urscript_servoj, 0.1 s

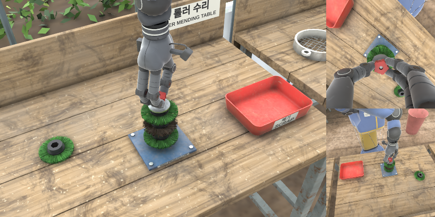R joints 132 21 -127 102 -64 34 56, 765 -91 185, 0 0 -100, -34 94 0, 23, tips 0 -24 176, 15 20 176, -15 22 177. Torso joints 540. Base. Camera 245 348 746, 56 -49 -67, -68 -73 -4
servoj([2.3052, 0.3686, -2.2081, 1.7786, -1.1114, 0.5850, 0.9802])
rq_move(217)
set_thumb([0.000, -0.024, 0.176])
set_index([0.015, 0.020, 0.176])
set_middle([-0.015, 0.022, 0.177])
set_torso([0.540])
set_base([0.000, 0.000, 0.0000])

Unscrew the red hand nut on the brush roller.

servoj([2.3399, 0.3411, -2.2660, 1.7820, -1.0413, 0.6118, 0.5780])
rq_move(242)
set_thumb([0.000, -0.006, 0.168])
set_index([0.015, 0.012, 0.173])
set_middle([-0.015, 0.012, 0.174])
set_base([0.000, 0.000, 0.0003])
